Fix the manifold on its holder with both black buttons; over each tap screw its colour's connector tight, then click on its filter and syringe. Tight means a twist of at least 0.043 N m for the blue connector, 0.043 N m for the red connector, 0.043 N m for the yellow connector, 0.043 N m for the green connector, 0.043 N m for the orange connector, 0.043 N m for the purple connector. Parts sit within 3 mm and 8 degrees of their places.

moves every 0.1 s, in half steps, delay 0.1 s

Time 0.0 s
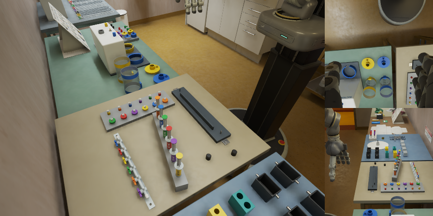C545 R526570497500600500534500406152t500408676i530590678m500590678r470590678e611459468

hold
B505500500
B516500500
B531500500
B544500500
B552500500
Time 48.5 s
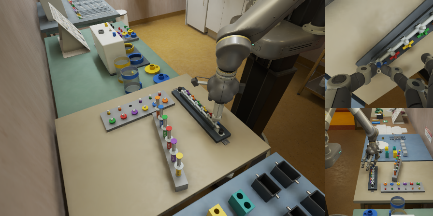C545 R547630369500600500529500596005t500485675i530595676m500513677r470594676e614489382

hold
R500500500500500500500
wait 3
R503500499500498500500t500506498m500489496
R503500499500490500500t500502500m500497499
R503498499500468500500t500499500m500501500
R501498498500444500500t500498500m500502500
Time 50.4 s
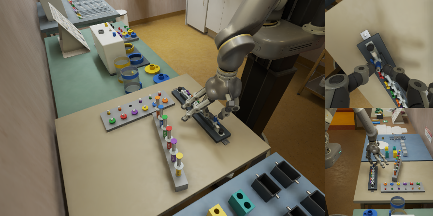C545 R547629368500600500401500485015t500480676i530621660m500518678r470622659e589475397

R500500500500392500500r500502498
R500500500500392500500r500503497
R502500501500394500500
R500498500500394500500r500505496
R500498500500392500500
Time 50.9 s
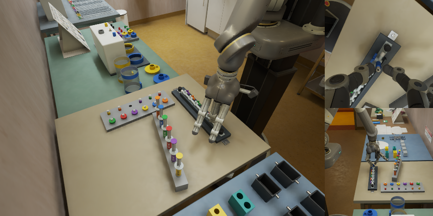C545 R547629368500600500465500406015t500479676i530624657m500518678r470620661e579473404

R500500500501392498500
R502502501501392498500r500501499e470500516
R500502500500392500500
R499504502500392500500
R501506503500400500500
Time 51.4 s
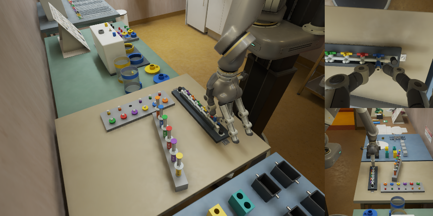C545 R547629368500600500557500418015t500479676i530624657m500518678r470625657e572473408

R500504500500440500500
R500500500500482500500
hold
R500500500
Rt500505500m500496500
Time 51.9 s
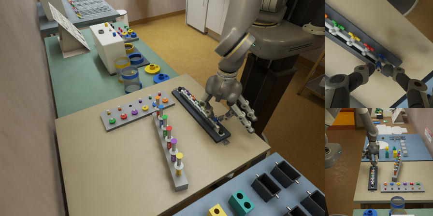C545 R547630368500600500589500454015t500479676i530624657m500518678r470625657e567473410

Rt500506500m500495500
R500500500500504500500t500506500m500495500
Rt500501500m500499500
R500500500500506500500t500506497i500498502m500491496r500497502
R500500500500524500500t500512495i500493506m500482492r500494505
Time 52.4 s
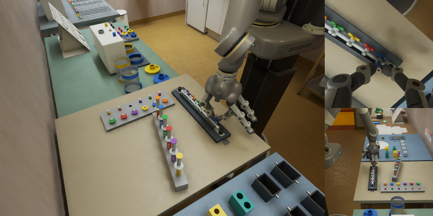C545 R547630368500600500588500452009t500483677i530624657m500516679r470625657e567473410

R500500500500546500500t500516493m500476489r500493506
R500500500500576500500i500492506m500477489r500492506
R500500500498600499500t500516493i500492506m500477489r500492506
R500500500500608500500i500492506r500492506e534500477
R500500500500608500500i500492505r500492505
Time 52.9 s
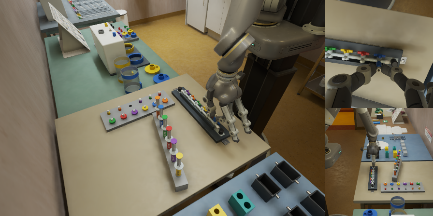C545 R547630368500600500547500412006t500484676i530615665m500513678r470615665e571473408

R501500498500610500500i500492505r500492505
R501500498500610500500i500492505r500492505
R501500498500608500500i500492505r500492505
R501500498500608500500i500493504r500492504e541506474
R501500498500608500500
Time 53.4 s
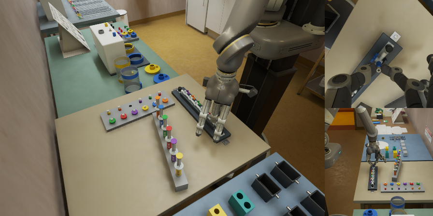C545 R547630369500600500437500423006t500484676i530602674m500513678r470602673e583474400

R501500498500610500500
R501500498500610500500r500497501
R500500500500608500500
R500500500500608500500
R500500500502610501500
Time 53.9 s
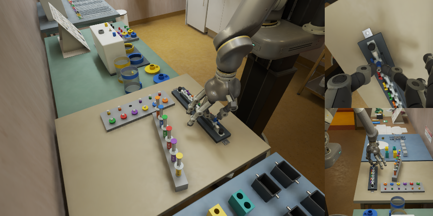C545 R547630369500600500400500508006t500484676i530599675m500514678r470596676e591477394

R500500500502610501500e554524469
R500500500499608502500
R502500501499608502500
R502500501500610500500
R502500501500610500500
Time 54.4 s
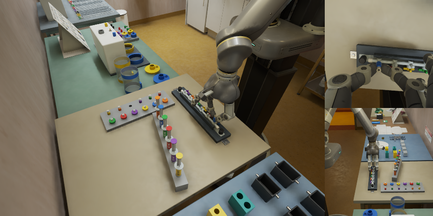C545 R547630369500600500469500595006t500484676i530599675m500514678r470595676e607484385

R500500500500602500500e550538471
R500500500500562500500
hold
hold
hold
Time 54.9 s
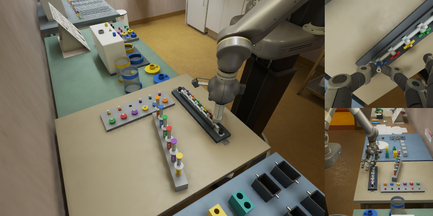C545 R547630368500600500528500596006t500484676i530599675m500514678r470595676e614490381

R502500501500500500500
Rt500509497m500487495
R499500502500498500500t500501500m500499500
R499498502502484501500t500499500m500501500
R500496500502460501500t500497500m500502500
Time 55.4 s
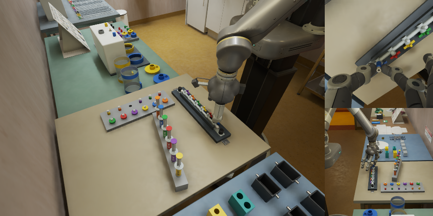C545 R547630369500600500523500597009t500483676i530599675m500515678r470595676e614489382

R499496502500434500500t500497499m500503499
R499496502501410498500
R497496501501396498500t500498500i500503498r500504498
R498498499500392500500i500514491m500501500r500515492
R500500500500390500500i500516490r500520488
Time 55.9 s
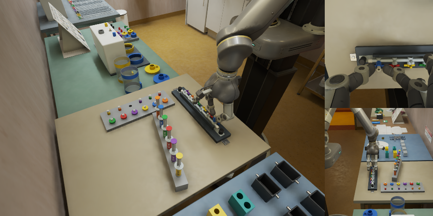C545 R547629369499600500441499581015t500480676i530603673m500518678r470600674e603481388

R500500500500390500500i500516489r500519488
R498498499498392499500i500513490r500515489
R500498500501392498500i500510492e460484524
R500500500501392498500r500506495
R501500498500392500500r500504497
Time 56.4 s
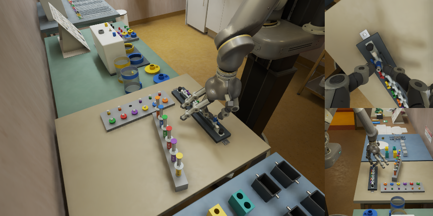C545 R547629369500600500400500497015t500480676i530622659m500518678r470621659e593476395

R500500500500392500500i500502499
R500500500500392500500
R500500500500394500500
R500500500501394498500e468496520
R502498501501392498500i500502498
